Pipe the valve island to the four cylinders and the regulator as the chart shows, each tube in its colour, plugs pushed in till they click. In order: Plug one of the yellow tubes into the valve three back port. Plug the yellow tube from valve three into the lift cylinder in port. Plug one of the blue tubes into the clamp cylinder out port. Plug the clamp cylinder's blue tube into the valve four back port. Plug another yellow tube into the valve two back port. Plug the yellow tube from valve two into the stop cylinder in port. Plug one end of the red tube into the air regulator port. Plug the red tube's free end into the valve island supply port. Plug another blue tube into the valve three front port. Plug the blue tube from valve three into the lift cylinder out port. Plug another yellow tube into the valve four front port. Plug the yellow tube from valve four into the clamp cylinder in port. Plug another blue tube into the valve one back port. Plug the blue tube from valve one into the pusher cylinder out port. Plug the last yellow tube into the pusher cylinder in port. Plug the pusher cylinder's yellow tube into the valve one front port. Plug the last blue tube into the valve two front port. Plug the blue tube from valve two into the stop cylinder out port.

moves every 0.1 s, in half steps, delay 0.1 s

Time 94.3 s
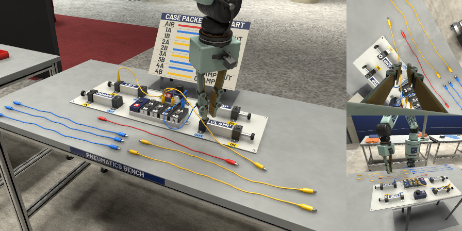C530 R535609452505599509408508461021e443473385

R533506484468484479500
R532508486465486479500
R531512487465486479500
R531514487465486479500
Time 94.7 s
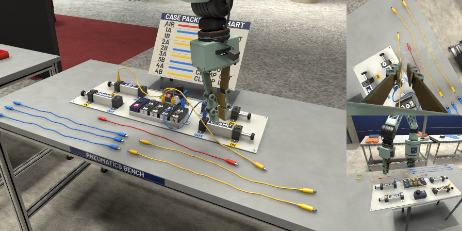C530 R543610448519598488414510449021e441480393

R532516486465486479500
R529520489467486480500
R528524488465488479500
R528528485465488479500
